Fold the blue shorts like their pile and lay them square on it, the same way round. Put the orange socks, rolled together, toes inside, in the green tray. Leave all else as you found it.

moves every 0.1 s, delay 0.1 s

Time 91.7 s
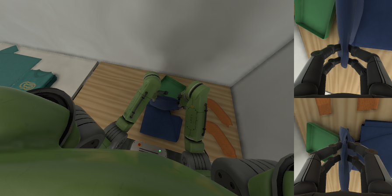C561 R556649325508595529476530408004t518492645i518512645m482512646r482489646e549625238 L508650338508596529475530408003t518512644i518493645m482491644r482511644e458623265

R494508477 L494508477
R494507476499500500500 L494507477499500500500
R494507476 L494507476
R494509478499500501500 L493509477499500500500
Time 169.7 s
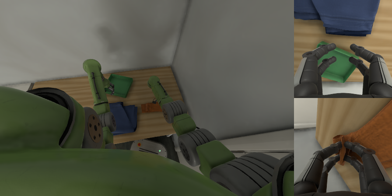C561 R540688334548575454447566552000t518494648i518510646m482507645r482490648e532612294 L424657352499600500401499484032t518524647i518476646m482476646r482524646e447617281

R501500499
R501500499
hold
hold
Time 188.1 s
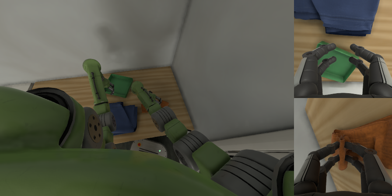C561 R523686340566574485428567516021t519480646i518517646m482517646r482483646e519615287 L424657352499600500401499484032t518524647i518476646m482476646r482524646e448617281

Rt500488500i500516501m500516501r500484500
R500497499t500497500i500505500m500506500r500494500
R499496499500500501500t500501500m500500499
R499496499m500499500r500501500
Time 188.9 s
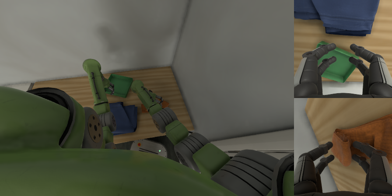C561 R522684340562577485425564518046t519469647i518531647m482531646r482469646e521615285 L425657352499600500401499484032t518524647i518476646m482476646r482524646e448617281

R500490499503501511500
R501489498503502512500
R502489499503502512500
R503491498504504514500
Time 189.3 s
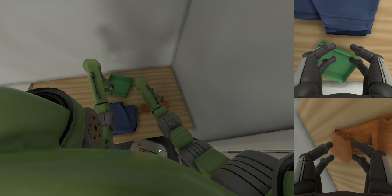C561 R521680341547587488416549522046t519469646i518531647m482531646r482469646e527618280 L424657352499600500401499484032t518524647i518476646m482476646r482524646e447617282

R506493498505505515500
R509494497505505516500
R511494496505505516500
R513495496505506516500
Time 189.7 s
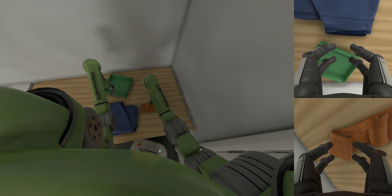C561 R524677340525597492409526531046t519469646i518531647m482531646r482469646e535623273 L424657352500600500401499484032t518524647i518476646m482476646r482524646e447617282

R514496496505506515500
R513498496506506514500
R512500496506506513500
R513501496506505513500
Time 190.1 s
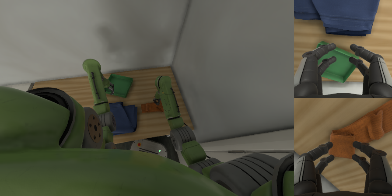C561 R528676339503600499409503541046t519469646i518531647m482531646r482469646e543628265 L424657352499600500401499484032t518524647i518476646m482476646r482524646e447617282

R514502496506505512500e513508482
R513502496505505511500
R512503496505505510500
R511504497504505508500
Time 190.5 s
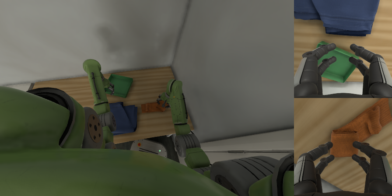C561 R533678338487599508413485547046t519469646i518531647m482531646r482469646e548632258 L424657352499600500401499483032t518524647i518476646m482476646r482524646e447618282

R509503497503504506500
R505502498502502504500
hold
R500499499
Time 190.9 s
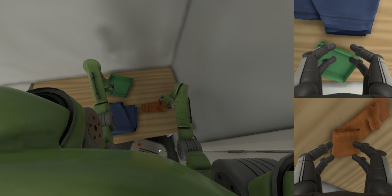C561 R535679338481597511416478549046t519469646i518531647m482531646r482469646e549633255 L424657352499600500401499484032t518524647i518476646m482476646r482524646e447618282

hold
hold
hold
R502502499500501499500
R504505498499502499500
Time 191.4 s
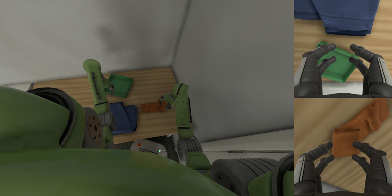C561 R535679338481598511416478550046t519469646i518531647m482531646r482469646e549633255 L424657352499600500401499484032t518524647i518476646m482476646r482524646e447618282

R505508498499503498500
R505510498499503498500
R504512497498503498500
R504512497498503498500
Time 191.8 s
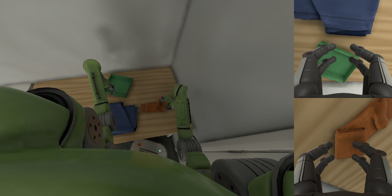C561 R537683337484598510418482554046t519469646i518531647m482531646r482469646e549634255 L424657352499600500401499484032t518524647i518476646m482476646r482524646e447618282

R503512498499502497500
R502513498499502497500
R501513498499501498500
R501512498499500499500
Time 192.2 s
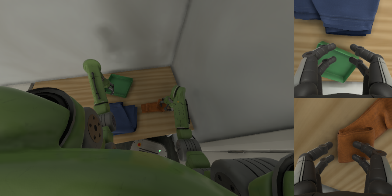C561 R538689336488599508419486556046t519469646i518531647m482531646r482469646e549635255 L424657352499600500401499484032t518524647i518476646m482476646r482524646e447618282

R501509499499500499500
R501507499
R501505498500500499500
hold
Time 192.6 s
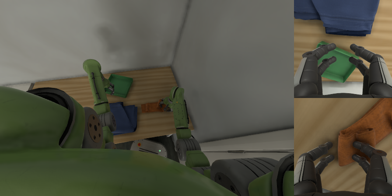C561 R538692337489599508418487556046t519469646i518531646m482531646r482469646e549635255 L424657352499600500401499484032t518524647i518476646m482476646r482524646e447618282

R501504498
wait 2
Rm500499501
Ri500499501
hold
Rt500505500i500495500m500495500r500504500
R500504498i500495500
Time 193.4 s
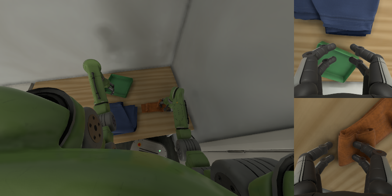C561 R538692337489599508418486556044t519470647i518530647m482530647r482470646e549635255 L424657352499600500401499484032t518524647i518476646m482476646r482524646e447618282

R499504499t500505500i500495500m500495500r500505500
R499504499t500505500i500495500m500495500r500504500
R499504499t500505500i500495500m500495500r500504500
R499504499t500505500m500495500r500504500
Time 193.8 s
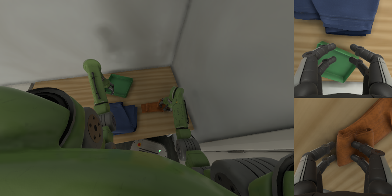C561 R538691338489599508418486556033t519477646i518526646m482526646r482475646e549635256 L424657352499600500401499484032t518524647i518476646m482476646r482524646e447618282

R498505499t500505500i500496500r500504500
R498505500t500505500i500496500m500496500r500504500
Rt500505500i500496500m500496500r500504500
R499505499t500505500i500497501m500496501r500504500
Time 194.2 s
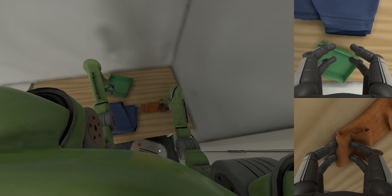C561 R536692338489599508418486556023t519483647i518522646m482522646r482480646e548635257 L424657352499600500401499484032t518524647i518476646m482476646r482524646e447618282

R498505500t500505500i500497501r500504500
R498505500t500505500i500497501m500497501r500504500
R499505499t500505500i500497501m500497501r500504500
R499506499t500505500i500497501m500497501r500505500
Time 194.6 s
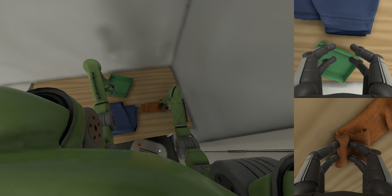C561 R535691339489599508418486556014t519488647i518518646m482517646r482484646e548635258 L424657352499600500401499484032t518524647i518476646m482476646r482524646e447618282

R498506500t500506500i500496501m500497501r500505500
Rt500506499i500496500m500497501r500505500
R499506499t500507499i500496500m500497501r500505500
R499506499t500502499i500500501m500497501r500506500
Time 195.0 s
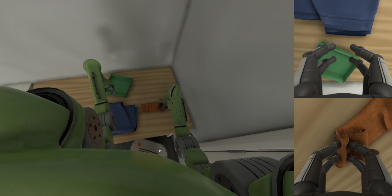C561 R535691340489599508418486556009t519491648i518516646m482514646r482487647e548635258 L424657352499600500401499484032t518524647i518476646m482476646r482524646e447618283

Rm500496501r500507500
Rm500501501r500508499
R500507498i500501500r500509498
Rm500501500r500510498
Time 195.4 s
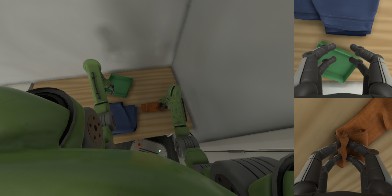C561 R534691340489599508418487556010t519490648i518516646m482514646r482491648e548635259 L424657352499600500401499484032t518524647i518476646m482476646r482524646e447618283

hold
Rt500511495i500487496m500487495r500516492
Rt500521489i500473488m500472487r500529482
Rt499529482i500462478m500461476r500539470
Rt500527483m500462477r500538471
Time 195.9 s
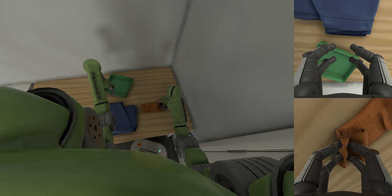C561 R534691340489599508418487556005t519494646i518514645m482513645r482495647e548635258 L424657352499600500401499484032t518524647i518476646m482476646r482524646e447618282

hold
Ri500464479
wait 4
R500502498498499497500
R499498498498499493500
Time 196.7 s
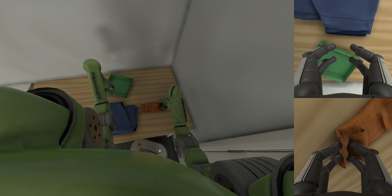C561 R534691340490599508418488556004t519494646i518514645m482513645r482495647e548635259 L424657352499600500401499484032t518524647i518476646m482476646r482524646e447618282

R498495498498499491500
R497492498499498490500
R495489498499497489500
R494488499499497488500
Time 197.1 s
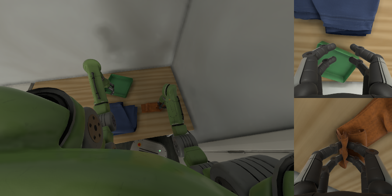C561 R533688339505600506416501553004t519494646i518514645m482513645r482495647e545633260 L424657352499600500401499484032t518524647i518476646m482476646r482524646e447618282

R494487500499496487500
R493488499500495486500
R492488499500495485500
R492489499500495485500
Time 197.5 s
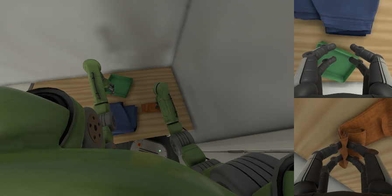C561 R530683339524597506414518548004t519494646i518513645m482512645r482494647e540630263 L424657352499600500401499484032t518524647i518476646m482476646r482524646e447618282

R491489500500494485500
R490491499500494485500m500464478
R489491499501492486500
R489492499501490488500
